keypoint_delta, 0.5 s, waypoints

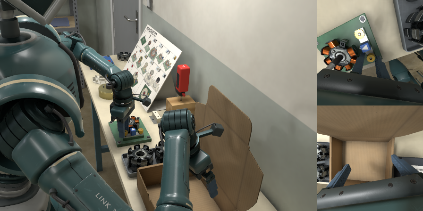R 117 571 638, 31 93 21, 56 0 -83, 110. L -108 674 995, 0 100 0, -29 0 -96, 29. Base. Camera 720, 1 49 87, 100 -3 0

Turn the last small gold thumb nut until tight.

R501500501 L501500494549499521454500482 B500500500
